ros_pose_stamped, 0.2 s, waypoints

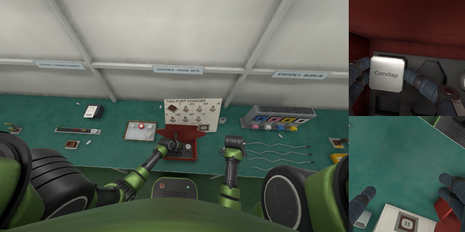R 359 -332 183, 0 0 -100, -57 82 0, 94, tips 0 -56 145, 12 55 147, -12 55 147. L 411 14 36, 29 9 -95, 0 -100 -10, 43, tips 0 2 142, 12 -58 147, -12 -58 147. Base. Camera 99 3 1014, 50 3 -86, 5 -100 0
right_pose: {position: {x: 0.3592, y: -0.3325, z: 0.1833}, orientation: {x: -0.298, y: 0.955, z: -0.001, w: 0.001}}
right_gripper: {position: 0.0935}
right_thumb: {thumb_x: 0.0000, thumb_y: -0.0557, thumb_z: 0.1452}
right_index: {index_x: 0.0115, index_y: 0.0552, index_z: 0.1469}
right_middle: {middle_x: -0.0115, middle_y: 0.0546, middle_z: 0.1468}
left_pose: {position: {x: 0.4107, y: 0.0139, z: 0.0361}, orientation: {x: -0.988, y: 0.008, z: -0.147, w: 0.047}}
left_gripper: {position: 0.0434}
left_thumb: {thumb_x: 0.0000, thumb_y: 0.0025, thumb_z: 0.1420}
left_index: {index_x: 0.0115, index_y: -0.0583, index_z: 0.1465}
left_middle: {middle_x: -0.0115, middle_y: -0.0579, middle_z: 0.1472}
base: {forward: 0.0000, left: 0.0000, turn_left: 0.000}

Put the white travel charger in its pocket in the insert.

right_pose: {position: {x: 0.3590, y: -0.3323, z: 0.1829}, orientation: {x: -0.298, y: 0.955, z: 0.000, w: 0.001}}
right_gripper: {position: 0.0947}
right_thumb: {thumb_x: 0.0000, thumb_y: -0.0563, thumb_z: 0.1452}
right_index: {index_x: 0.0115, index_y: 0.0549, index_z: 0.1469}
right_middle: {middle_x: -0.0115, middle_y: 0.0551, middle_z: 0.1468}
left_pose: {position: {x: 0.4108, y: 0.0132, z: 0.0368}, orientation: {x: -0.988, y: 0.008, z: -0.147, w: 0.047}}
left_gripper: {position: 0.0584}
left_thumb: {thumb_x: 0.0000, thumb_y: 0.0119, thumb_z: 0.1465}
left_index: {index_x: 0.0115, index_y: -0.0623, index_z: 0.1465}
left_middle: {middle_x: -0.0115, middle_y: -0.0619, middle_z: 0.1472}
base: {forward: 0.0001, left: 0.0002, turn_left: 0.000}
